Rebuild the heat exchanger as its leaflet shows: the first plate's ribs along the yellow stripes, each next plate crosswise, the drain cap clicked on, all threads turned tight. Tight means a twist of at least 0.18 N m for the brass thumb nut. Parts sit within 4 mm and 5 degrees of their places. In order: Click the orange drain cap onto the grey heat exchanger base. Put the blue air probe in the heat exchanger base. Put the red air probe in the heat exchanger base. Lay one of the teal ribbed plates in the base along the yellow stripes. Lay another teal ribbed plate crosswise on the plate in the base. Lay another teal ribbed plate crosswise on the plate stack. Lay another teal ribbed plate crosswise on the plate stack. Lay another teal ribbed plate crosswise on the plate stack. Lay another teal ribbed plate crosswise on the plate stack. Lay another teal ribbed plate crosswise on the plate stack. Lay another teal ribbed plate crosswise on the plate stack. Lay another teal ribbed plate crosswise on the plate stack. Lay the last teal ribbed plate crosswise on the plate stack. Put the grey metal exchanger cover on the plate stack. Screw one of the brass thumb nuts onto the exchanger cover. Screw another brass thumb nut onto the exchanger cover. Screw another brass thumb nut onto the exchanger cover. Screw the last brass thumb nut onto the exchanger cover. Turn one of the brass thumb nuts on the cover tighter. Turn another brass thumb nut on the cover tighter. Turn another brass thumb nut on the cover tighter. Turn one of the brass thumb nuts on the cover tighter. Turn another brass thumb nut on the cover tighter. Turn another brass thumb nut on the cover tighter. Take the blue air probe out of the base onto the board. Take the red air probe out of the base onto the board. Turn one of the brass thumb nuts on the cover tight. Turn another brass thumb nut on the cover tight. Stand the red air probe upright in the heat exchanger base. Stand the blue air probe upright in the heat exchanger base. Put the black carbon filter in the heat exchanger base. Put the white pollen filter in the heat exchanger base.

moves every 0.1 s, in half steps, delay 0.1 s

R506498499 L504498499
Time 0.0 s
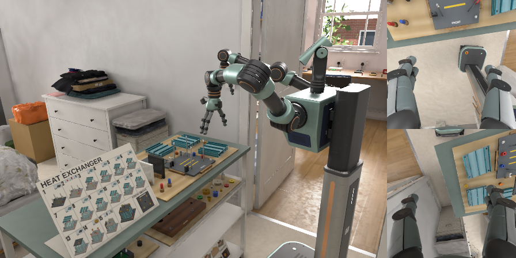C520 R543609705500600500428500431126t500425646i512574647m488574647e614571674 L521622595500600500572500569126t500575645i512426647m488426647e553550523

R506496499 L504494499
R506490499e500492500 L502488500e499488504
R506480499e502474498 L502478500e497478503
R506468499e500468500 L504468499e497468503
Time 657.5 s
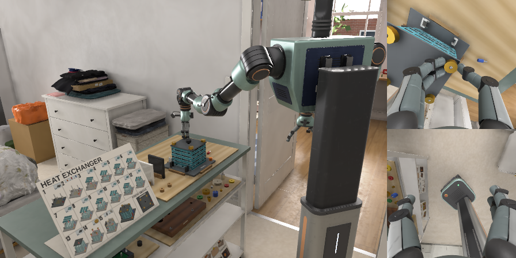C520 R642659632500600499591500458126t500420643i512578644m488579644e660619557 L485652649500600500514500599019t500518646i512481647m488483647e520590578

Lt500487493i500511496m500508496
Lt500479489i500518493m500514493
L500506498500504500500i500518493m500514494
L503504497502512500500t500479490i500518494
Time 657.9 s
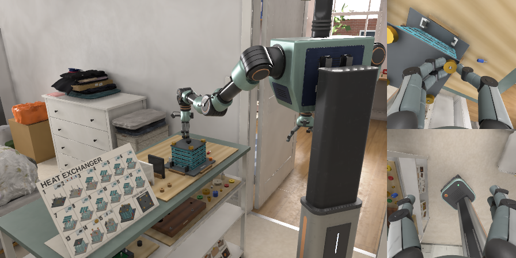C520 R642659632500600499591500458126t500420643i512578644m488579644e660619557 L485652649500600499514501599014t500516644i512482645m488486645e520591578

L503504497502516500500
L500504498500516498500m500513495
L500504498500516498500
L502504498500516500500
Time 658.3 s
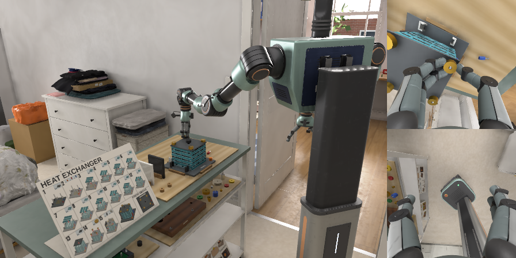C520 R642659632500600499591500458126t500420643i512578644m488579644e660619557 L485652649500600500525500597014t500515644i512482645m488486645e520591577

L502504498500516500500
L502504498500518498500
L501504496502518498500
L501504496502516500500
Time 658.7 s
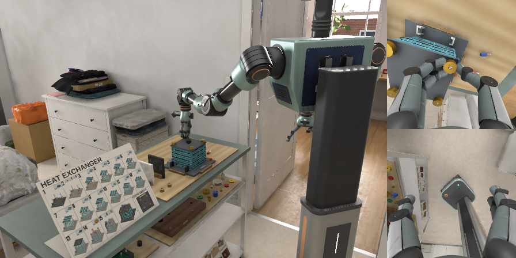C520 R642659632500600499591500458126t500420643i512578644m488579644e660619557 L485652649500600499536501593014t500515644i512482645m488486645e520591578

L500504498500514500500
L500504498500512498500
L500504498500508498500
L500504498500506500500
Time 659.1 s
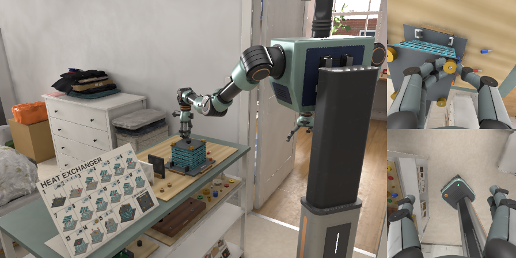C520 R642659632500600499591500458126t500420643i512578644m488579644e660619557 L486652649500600500544500590014t500515644i512482645m488487645e520591577

L500504498500508500500
hold
L500504498502506498500
L500504498502508498500
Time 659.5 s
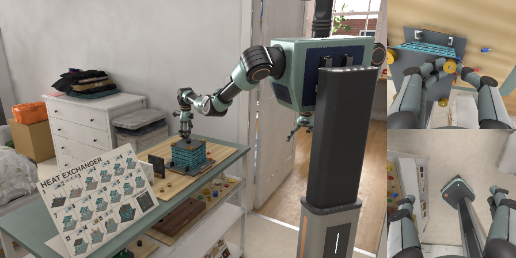C520 R642659632500600499591500458126t500420643i512578644m488579644e660619557 L486652649500600500547501588014t500515644i512482645m488487645e520591577

L500504498500508500500
L500504498500508500500
L500498498500498500500
hold
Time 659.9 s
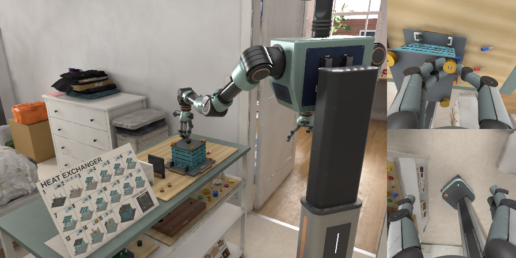C520 R642659632500600499591500458126t500420643i512578644m488579644e660619557 L486652649499600500550500587014t500515644i512482646m488487645e520591577

hold
hold
hold
L500500498502508498500
L500500498500514498500
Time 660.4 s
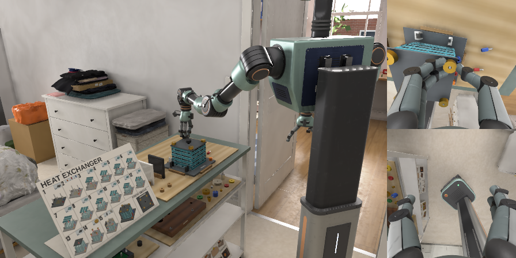C520 R642659632500600499591500458126t500420643i512578644m488579644e660619557 L486652649499600500548501588013t500515644i512482646m488487645e520591577

L500500498500510500500
hold
hold
L500500500500508500500
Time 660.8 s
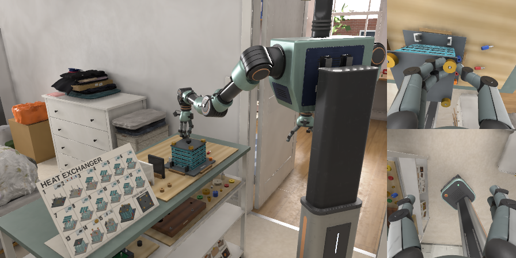C520 R642659632500600499591500458126t500420643i512578644m488579644e660619557 L486652649500600500553500585014t500515644i512482646m488487645e520591577

L500500500500514500500
Lt500480491i500519493
L498500500
L498500500502502498500
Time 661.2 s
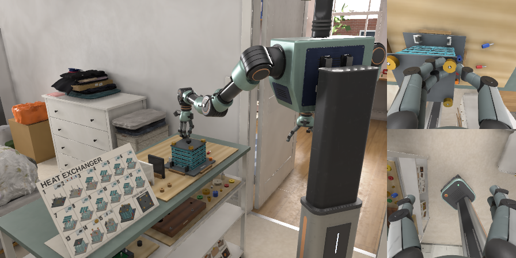C520 R642659632500600499591500458126t500420643i512578644m488579644e660619557 L486652649499600499557501582013t500515644i512482646m488488645e520591577

hold
hold
L496502499t500485493i500515495m500508497
L496504499t500495498i500505499m500503499
Lt500501500i500499500m500499500
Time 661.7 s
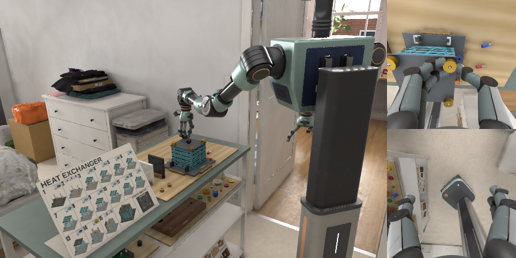C520 R642659632500600499591500458126t500420643i512578644m488579644e660619557 L486652649500600500557500582014t500516645i512482646m488488645e520591577

L496504501t500502500i500498500m500498500
Lt500503500i500496501m500496500
L496504501t500503500i500495501m500496500
Lt500510500i500488501m500486501
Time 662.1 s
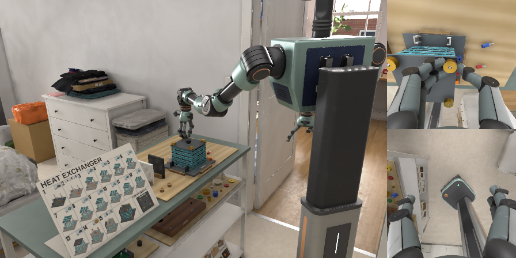C520 R642659632500600499591500458126t500420643i512578644m488579644e660619557 L486652649500600500558500582018t500519645i512481645m488486645e520591577

Li500486501m500484501
Li500485502m500483502
L499504494500500498500i500489502
Lt500502501i500489502m500488502
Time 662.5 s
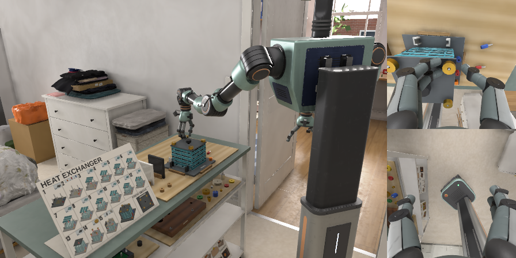C520 R642659632500600499591500458126t500420643i512578644m488579644e660619557 L485652650500600500558500582038t500528645i512472645m488474645e520591577

L500504492
Li500492501
hold
Li500496501m500497501
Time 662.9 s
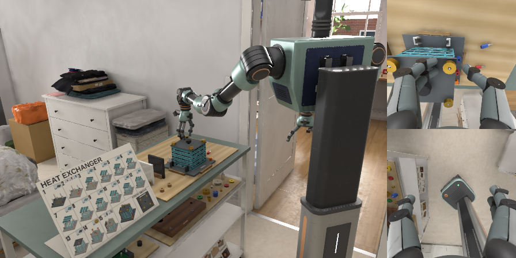C520 R642659632500600499591500458126t500420643i512578644m488579644e660619557 L485652649500600501558499581047t500530646i512465647m488466647e520591577

Li500498501m500498501
Li500499501m500499501
Li500500501m500500501
Li500500501m500501501
L500506498500486498500i500501501
L500506500500466498500m500501500
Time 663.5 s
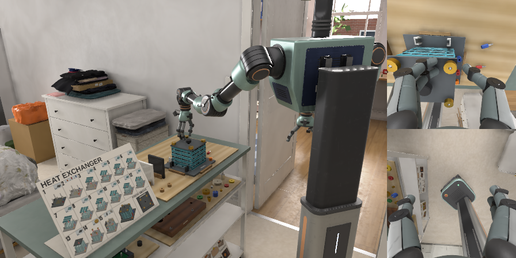C520 R642659632500600499591500458126t500420643i512578644m488579644e660619557 L485652649500600500557500582046t500530646i512465647m488468647e520591577

L500506500500450498500i500501500m500502500
L502506498500442498500i500501500m500503500
L507506495500442498500i500501500m500503500
L510504494500446498500m500504500
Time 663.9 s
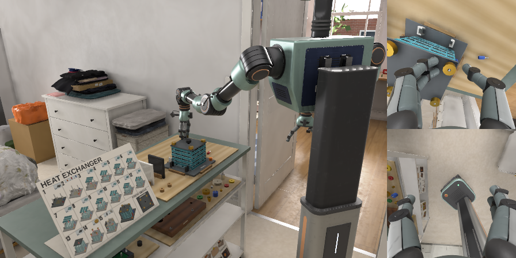C520 R642659632500600499591500458126t500420643i512578644m488579644e660619557 L484652650500600500524500597045t500530646i512467647m488469647e519590578

L513504495500458498500
L518504494502472500500
L524504495502492500500
L528504494500512498500i500500501
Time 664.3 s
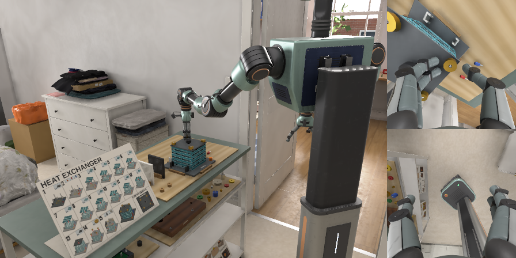C520 R642659632500600499591500458126t500420643i512578644m488579644e660619557 L486652649499600501498499600042t500530646i512468647m488472647e520592577

L532504495500530498500i500500501
L534504493500542500500i500499500m500499500
L537504490500550500500
L538504488500556498500m500499500
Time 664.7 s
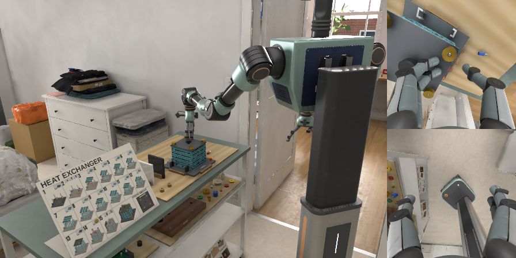C520 R642659632500600499591500458126t500420643i512578644m488579644e660619557 L492652648499600500522500598042t500530646i512469647m488473647e523595575

L538504484500562498500m500498500
L539504482500564498500
L535504479500566500500i500501500
L536504475500570500500
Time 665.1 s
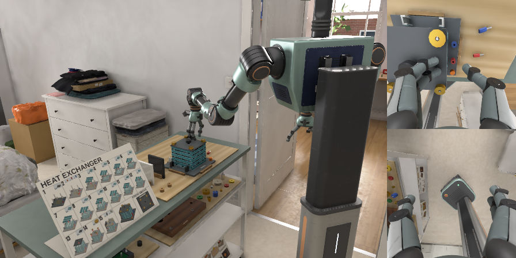C520 R642659632500600499591500458126t500420643i512578644m488579644e660619557 L500652646500600500563500578043t500530646i512468646m488472646e527600571

L533504472500570498500m500498501
L529504472500570498500
L523504470500568498500i500501501
L519504467500564498500
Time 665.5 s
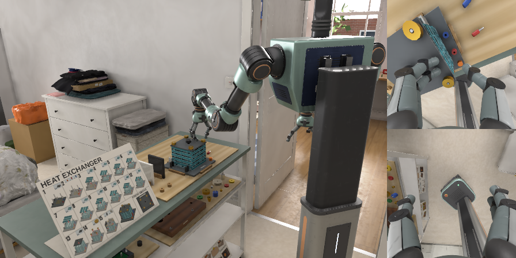C520 R642659632500600499591500458126t500420643i512578644m488579644e660619557 L506652641500600501593500536043t500530646i512469646m488471646e530605566

L515504469500556500500
L511504470498548500500
L506504471498540498500
L502504474498528498500
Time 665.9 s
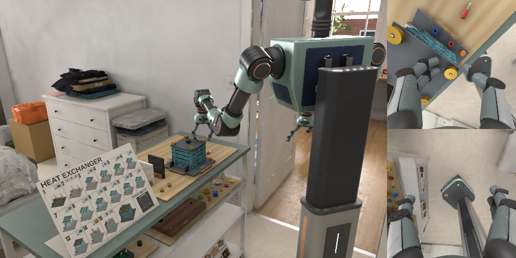C520 R642659632500600499591500458126t500420643i512578644m488579644e660619557 L508652635499600501600501498043t500530646i512468647m488470647e532608560

L500504480498518498500
hold
Li500500499
hold
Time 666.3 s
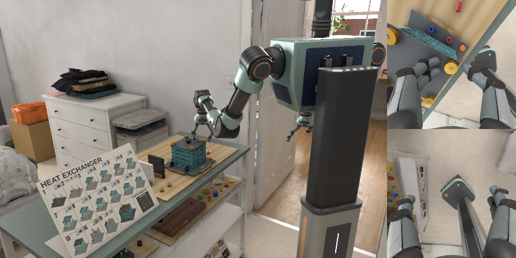C520 R642659632500600499591500458126t500420643i512578644m488579644e660619557 L508652633500600501599500486043t500530646i512469647m488470647e531609557

Lt500498499i500501499m500501500
L501506494t500490499i500510500m500509500
Lt500487500i500511501m500512500
L503508495t500488500i500511500m500512500
Lt500495500i500512500m500512500
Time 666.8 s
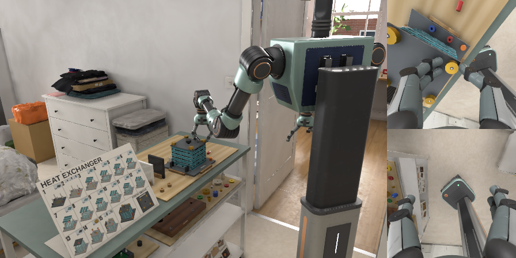C520 R642659632500600499591500458126t500420643i512578644m488579644e660619557 L508652632500600501599500486026t500520646i512477647m488477646e531609557

Lt500497499i500501500m500500499
Lt500491496i500504498m500503498
Lt500482492i500510496m500508496
Lt500479489i500515494m500513495
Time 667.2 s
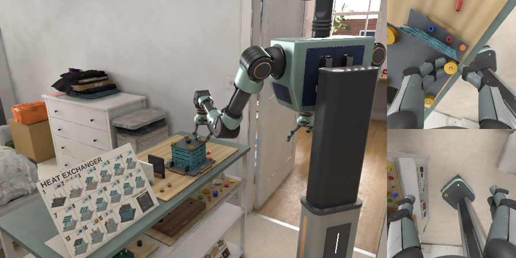C520 R642659632500600499591500458126t500420643i512578644m488579644e660619557 L508652632500600501599500487018t500517645i512482645m488483645e531609557

Lt500480490
Lt500479491i500515496m500513496
Lt500480491
hold
L498504498500504500500i500514495
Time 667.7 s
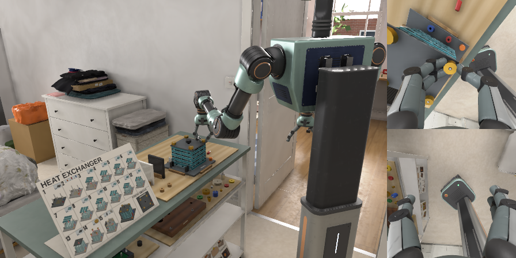C520 R642659632500600499591500458126t500420643i512578644m488579644e660619557 L508652632500600501599500486014t500516644i512484645m488485645e531609557

L498504498500510500500
L500504498500514500500
L498504498500516500500
L498504498500516498500
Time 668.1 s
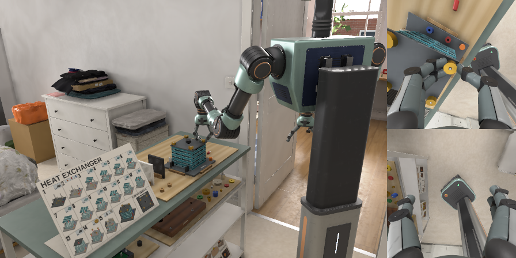C520 R642659632500600499591500458126t500420643i512578644m488579644e660619557 L508652632500600501598501479014t500516644i512484645m488485645e531610557

L498504498498516498500
L500504498498516500500
L500504498500516500500
L500504498500514500500
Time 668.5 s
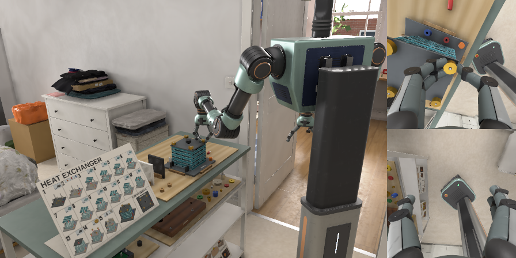C520 R642659632500600499591500458126t500420643i512578644m488579644e660619557 L508652632500600501595500468014t500516644i512484645m488486645e531609557

L500504498500510500500
L500504498500508500500
L500504498500508498500
L500504498500506498500
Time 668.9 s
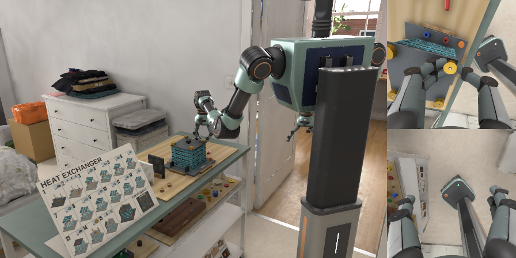C520 R642659632500600499591500458126t500420643i512578644m488579644e660619557 L508652632500600501592501462014t500516644i512484645m488486645e531610557

L500504498500506500500
L500504500498508500500
hold
L500504500500506500500
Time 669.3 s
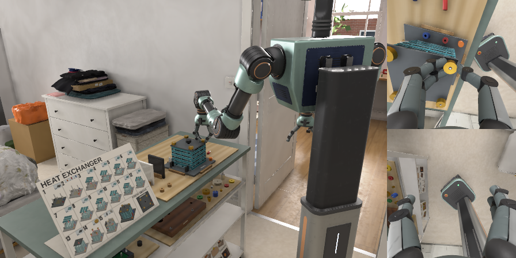C520 R642659632500600499591500458126t500420643i512578644m488579644e660619557 L508652632500600501591500458014t500516644i512484645m488486644e531610557

L500504498500508500500
L500500500500500500500
hold
hold
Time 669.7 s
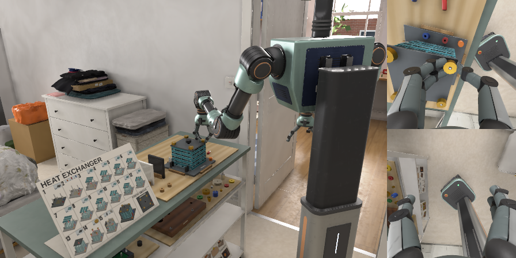C520 R642659632500600499591500458126t500420643i512578644m488579644e660619557 L508652632500600501591501458014t500516644i512483645m488486645e531610557

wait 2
L500500500500502500500
L500500500500508500500
L500500500500512500500
hold
